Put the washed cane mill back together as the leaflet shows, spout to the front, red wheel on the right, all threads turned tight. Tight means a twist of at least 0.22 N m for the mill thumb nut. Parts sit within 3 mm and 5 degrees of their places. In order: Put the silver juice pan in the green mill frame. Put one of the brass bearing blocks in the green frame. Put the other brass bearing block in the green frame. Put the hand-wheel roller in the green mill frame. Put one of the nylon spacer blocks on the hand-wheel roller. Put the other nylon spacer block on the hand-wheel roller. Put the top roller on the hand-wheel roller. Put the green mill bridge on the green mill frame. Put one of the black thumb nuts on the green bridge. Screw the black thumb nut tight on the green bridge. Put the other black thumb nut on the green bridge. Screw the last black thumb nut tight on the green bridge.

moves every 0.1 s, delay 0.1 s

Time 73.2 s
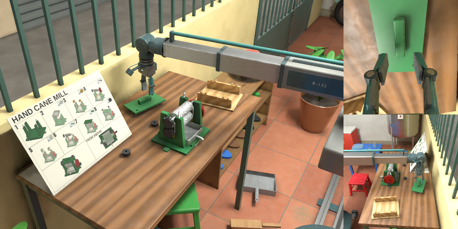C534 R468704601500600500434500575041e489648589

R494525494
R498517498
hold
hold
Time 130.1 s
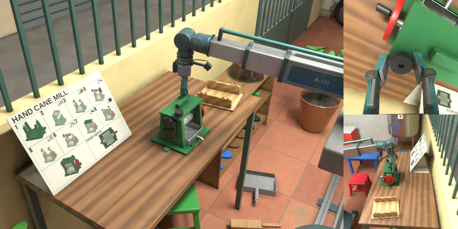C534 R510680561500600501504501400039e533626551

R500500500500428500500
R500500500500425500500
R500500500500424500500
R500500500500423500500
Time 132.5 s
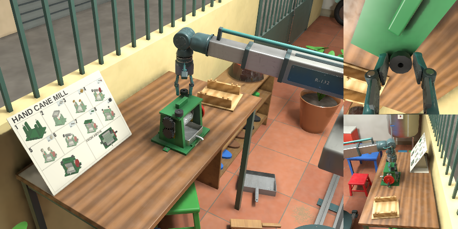C534 R510680561501600500402501479039e533626551

R500500500500426500500
R500500500500445500500
hold
hold
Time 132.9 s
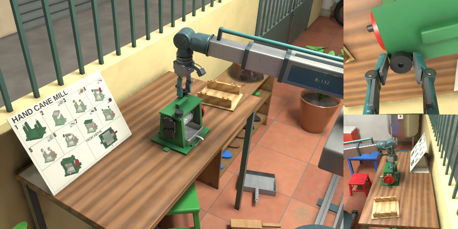C534 R510680561501600501435501424039e533626551

R500500500500496500482
hold
hold
hold
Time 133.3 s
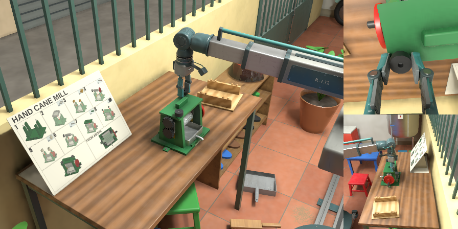C534 R510680561501600501438501422033e533626551

hold
hold
R500500500500504500500
R500500500500523500500
R500500500500545500500
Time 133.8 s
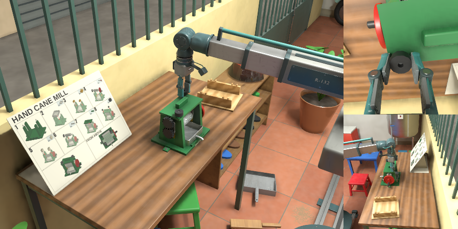C534 R510680561501600501436501423032e533626551

R500501500500563500500
R500501500500572500500
R500501500500575500500
R500501500500577500500
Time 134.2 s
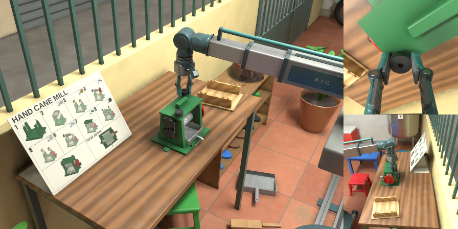C534 R510680561501600500403501476032e533626551

R500501500500577500500
R500501500500577500500
R500501500500577500500
R500500500500577500500
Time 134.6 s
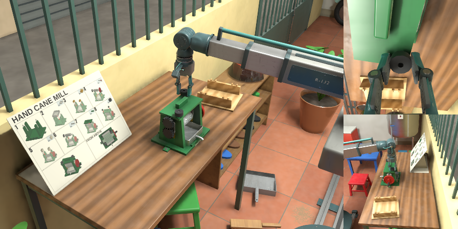C534 R510680561501600500416501554032e533626551

R500500500500577500500
R500501500500577500500
R499501500500577500500
R499501500500577500500
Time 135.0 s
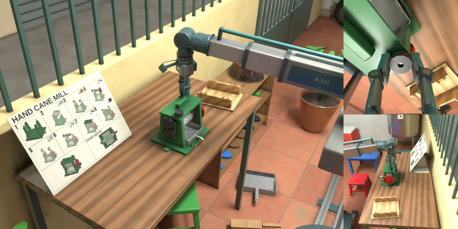C534 R510680561500600499482501598032e533626551

R499500500500577500500
R499500500500577500500
R499500501500577500500
R499500501500578500500
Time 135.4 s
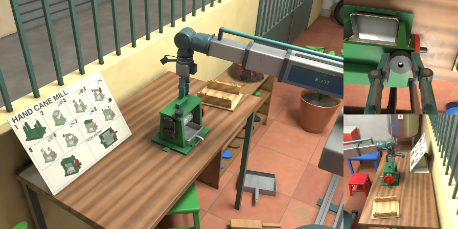C534 R510680561500600499560501580032e533626551

R499500501500578500500
R499500501500577500500
R499500501500577500500
R500500501500577500500
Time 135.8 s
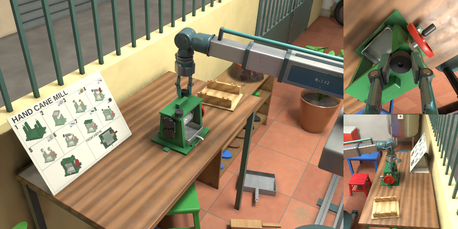C534 R510680561499600500599501510032e534626551

R500500501500577500500
R500500501500577500500
R500500501500577500500
R500500501500577500500
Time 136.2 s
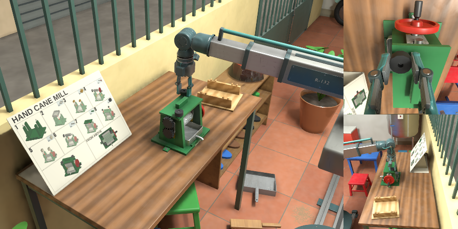C534 R510680561499600500575501434032e533626551

R500500501500577500500
R500500501500574500500
R500500501500555500500
hold
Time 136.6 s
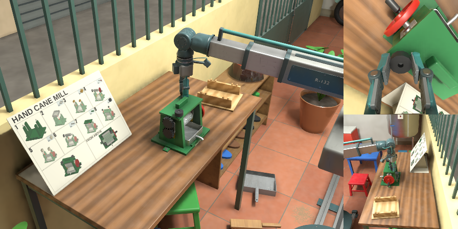C534 R510680561500600501505501400032e533626550

R500500501500514500500
hold
hold
hold
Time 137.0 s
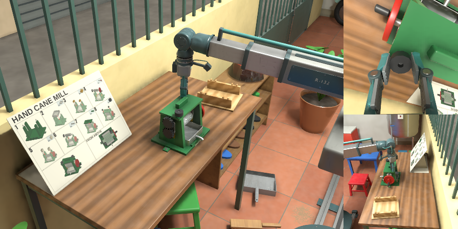C534 R510680561500600501485501401032e533626551

R500500501500500500510
R500500501500499500506
hold
hold
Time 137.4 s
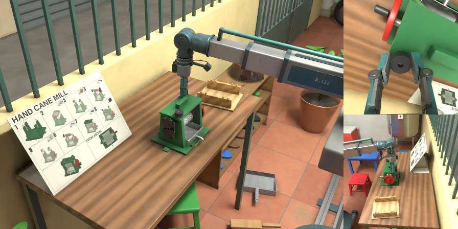C534 R510680561500600501485501401039e533626551

R500500500500496500500
R500500499500477500500
R500500499500455500500
R500500500500437500500
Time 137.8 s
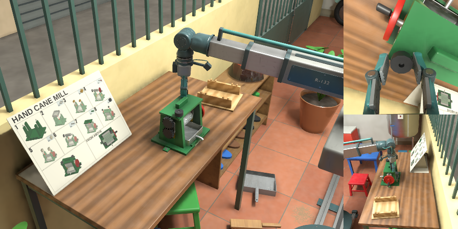C534 R510680561500600501503501400039e533626551

R500500500500428500500
R500500500500425500500
R500500500500423500500
R500500500500423500500
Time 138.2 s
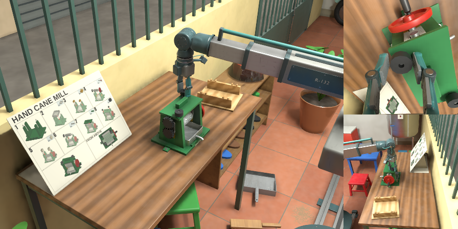C534 R510680561499600501573501431039e533626551

R500500500500423500500
R500500500500423500500
R500500500500423500500
R500500500500423500500
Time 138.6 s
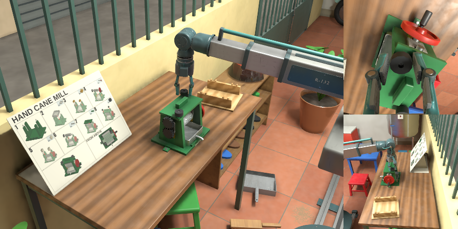C534 R510680561499600500600501506039e534626551

R500500500500423500500
R500500500500423500500
R500500500500423500500
R500500500500423500500
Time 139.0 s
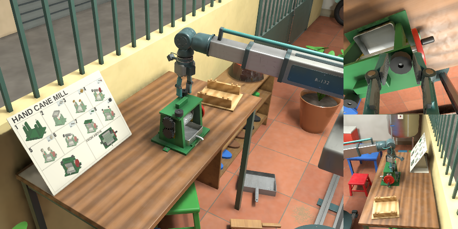C534 R510680561499600499563501578039e533626551

R500500500500423500500
R500500500500423500500
R500500500500423500500
R501500500500423500500
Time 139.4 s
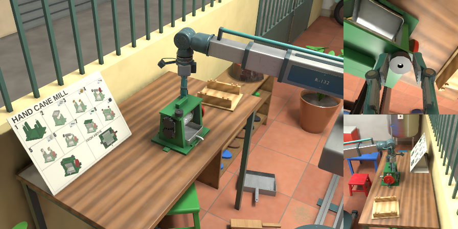C534 R510680561500600499486501599039e533626552

R501500500501423500500
R500500500501423500500
R500500500500423500500
R500500500500423500500
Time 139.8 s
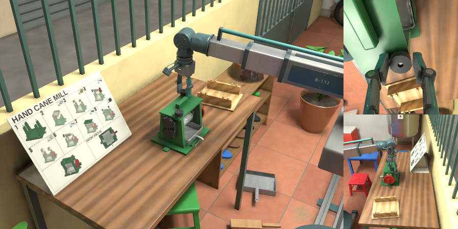C534 R510680561501600500418501557039e533626551

R500500500500423500500
R500500500500423500500
R500500500500423500500
R500500500500423500500
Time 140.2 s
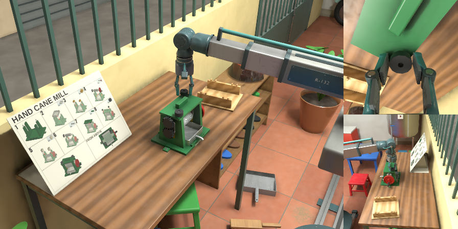C534 R510680561501600500402501479039e533626551

R500500500500426500500
R500500500500445500500
hold
hold
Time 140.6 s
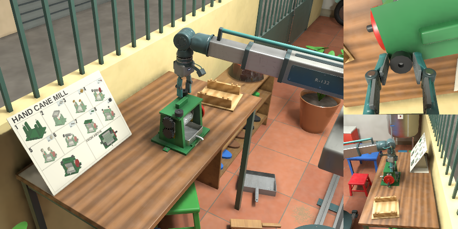C534 R510680561501600501435501424039e533626551

R500500500500496500482
hold
hold
hold
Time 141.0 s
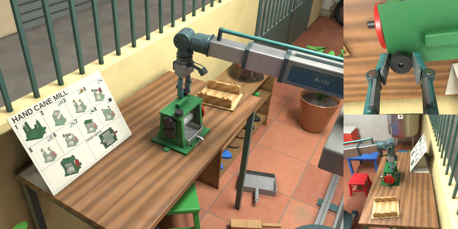C534 R510680561501600501438501422032e533626551

hold
hold
R500500500500504500500
R500500500500523500500
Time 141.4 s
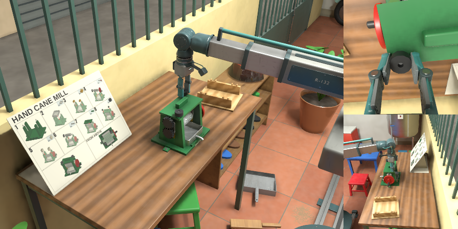C534 R510680561500600501437501422031e533626551

R500500500500545500500
R500500500500563500500
R500501500500572500500
R500501500500575500500
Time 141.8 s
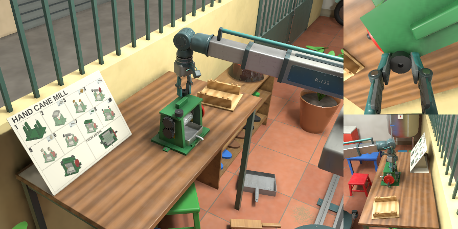C534 R510680561501600500406501466031e533626551

R500501500500577500500
R500500500500577500500
R500500500500577500500
R500500500500577500500
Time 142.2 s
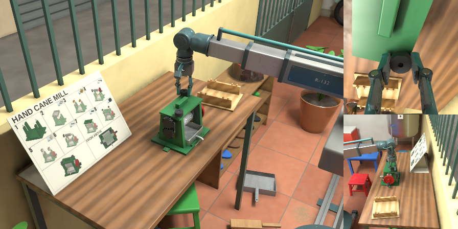C534 R510681561501600500411501545031e533626551

R500500500500577500500
R500500500500577500500
R500500500500577500500
R499500500500577500500
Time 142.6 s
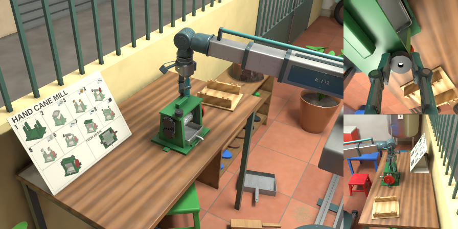C534 R510681561500600499472501596031e533626551

R499500500500577500500
R499500500500577500500
R499500500500577500500
R499500501500578500500
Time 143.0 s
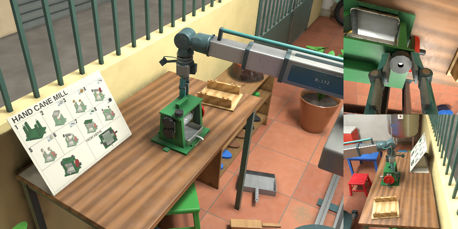C534 R510681561500600499551501586031e533626551

R499500501500578500500
R499500501500577500500
R499500501500577500500
R499500501500577500500
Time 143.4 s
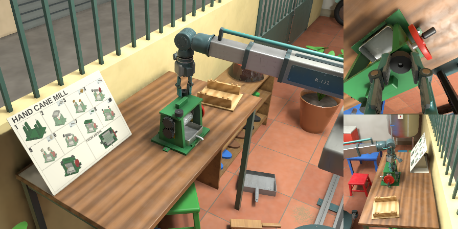C534 R510681561499600500598501520031e534626551

R500500501500577500500
R500500501500577500500
R500500501500577500500
R500500501500577500500
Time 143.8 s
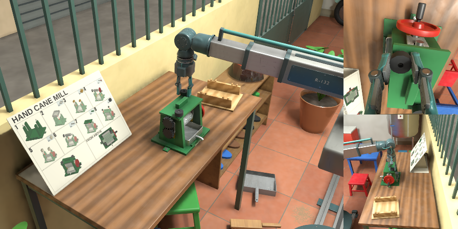C534 R510681561499600500582501442031e534626551

R500500501500577500500
R500500501500578500500
R500500501500574500500
R500500501500555500500
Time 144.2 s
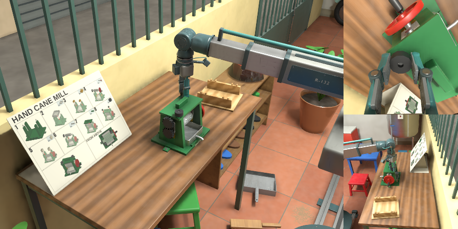C534 R510681561500600501513501401031e533627550

hold
hold
hold
hold
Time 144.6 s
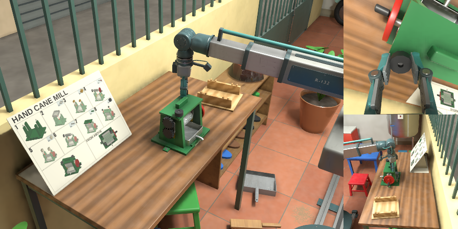C534 R510681561500600501486501401031e533627550

hold
R500500501500500500510
R500500501500500500507
hold
hold
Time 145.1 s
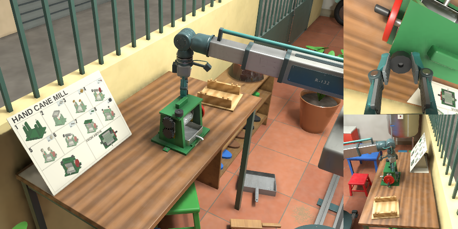C534 R510681561500600501485501401038e533627551

R500500499500496500500
R500500499500477500500
R500500500500455500500
R500500500500437500500
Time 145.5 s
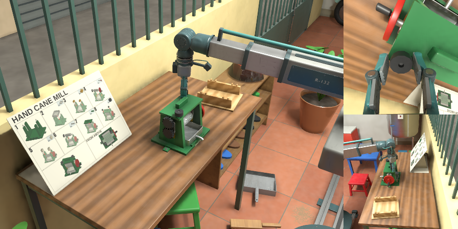C534 R510681561500600501503501400039e533627551

R500500500500428500500
R500500500500425500500
R500500500500423500500
R500500500500423500500
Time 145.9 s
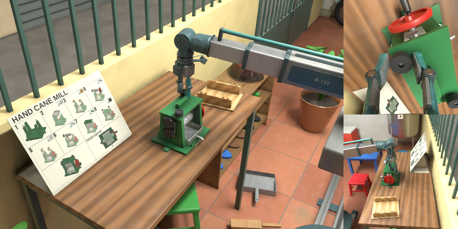C534 R510681561499600501573501431038e533627551

R500500500500423500500
R500500500500423500500
R500500500500423500500
R500500500500423500500
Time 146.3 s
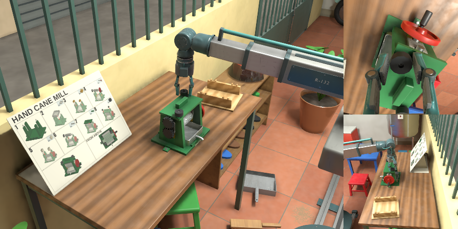C534 R510681561499600500600501507038e534627551

R500500500500423500500
R500500500500423500500
R500500500500423500500
R500500500500423500500
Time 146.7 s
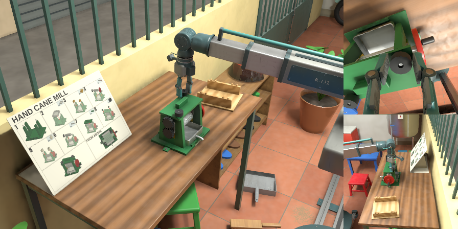C534 R510681561499600499563501578038e533627551

R500500500500423500500
R500500500500423500500
R501500500500423500500
R501500500501423500500
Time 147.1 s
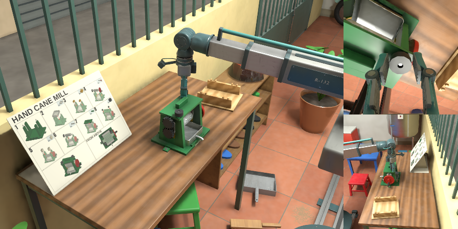C534 R510681561500600499486501599038e533627552

R500500500501423500500
R500500500500423500500
R500500500500423500500
R500500500500423500500
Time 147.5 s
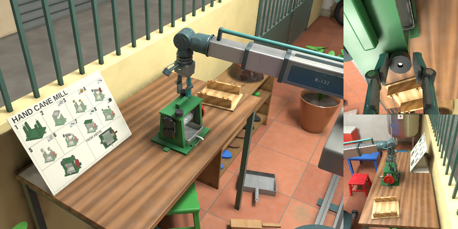C534 R510681561501600500418501557038e533627551

R500500500500423500500
R500500500500423500500
R500500500500423500500
R500500500500423500500
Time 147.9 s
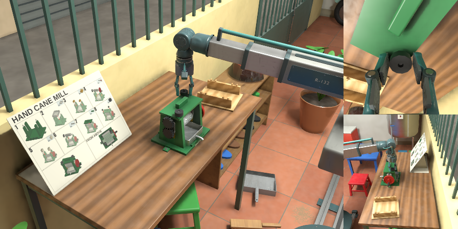C534 R510681561501600500402501479038e533627551

R500500500500427500500
R500500500500446500500
R500500500500468500500
hold
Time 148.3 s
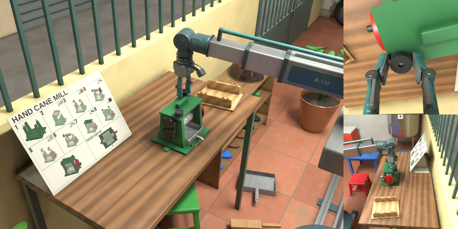C534 R510681561501600501435501424038e533627551

R500500500500495500482
hold
hold
hold
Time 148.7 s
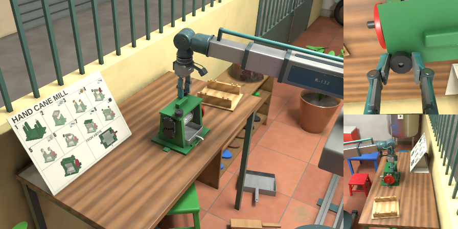C534 R510681561501600501438501422032e533627551

hold
hold
R500500500500504500500
R500500500500523500500
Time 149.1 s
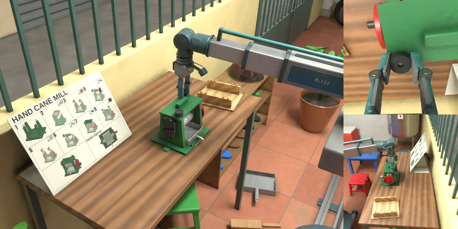C534 R510681561501600501438501422031e533627551

R500500500500545500500
R500500500500563500500
R500500500500572500500
R500500500500576500500
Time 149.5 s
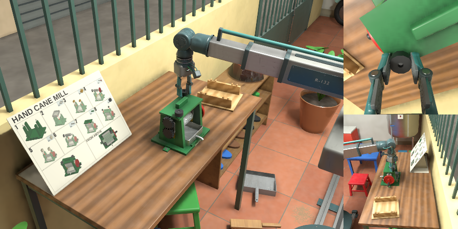C534 R510681561501600500406501466031e533627551

R500500500500577500500
R500500500500577500500
R500500500500577500500
R500500500500577500500
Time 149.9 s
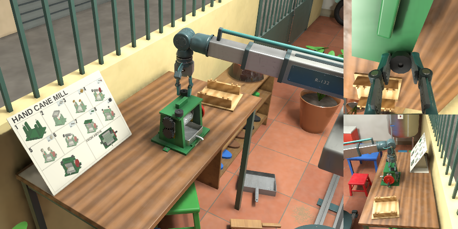C534 R510681561501600500411501545031e533627551

R500500500500577500500
R500500500500577500500
R500500500500577500500
R499500500500577500500
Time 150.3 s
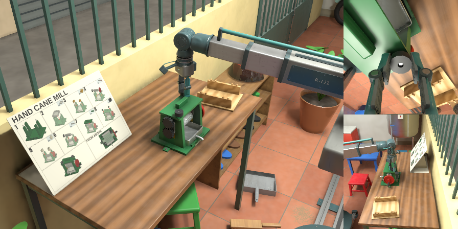C534 R510681561500600499472501596031e533627551

R499500500500577500500
R499500500500577500500
R499500500500577500500
R499500501500577500500
